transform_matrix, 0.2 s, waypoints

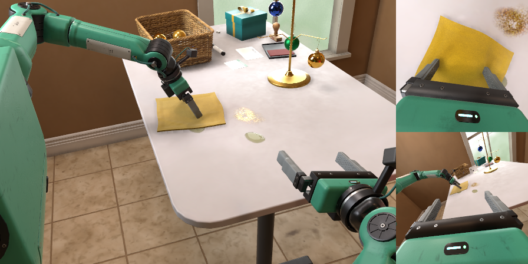R 604 -48 945, 3 100 -7, 97 -4 -26, 110. L 525 531 768, 40 4 -91, 10 -99 0, 110. Camera 282 -520 1373, 20 81 -55, 96 -28 -7
right matrix: 0.259 0.965 0.025 0.604 0.062 -0.043 0.997 -0.048 0.964 -0.257 -0.071 0.945; gripper: 0.110
left matrix: 0.910 0.101 0.403 0.525 0.091 -0.995 0.044 0.531 0.405 -0.004 -0.914 0.768; gripper: 0.110

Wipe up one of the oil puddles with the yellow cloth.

right matrix: 0.259 0.966 0.026 0.604 0.061 -0.043 0.997 -0.048 0.964 -0.256 -0.070 0.945
left matrix: 0.911 0.122 0.395 0.520 0.113 -0.993 0.045 0.507 0.398 0.004 -0.918 0.764
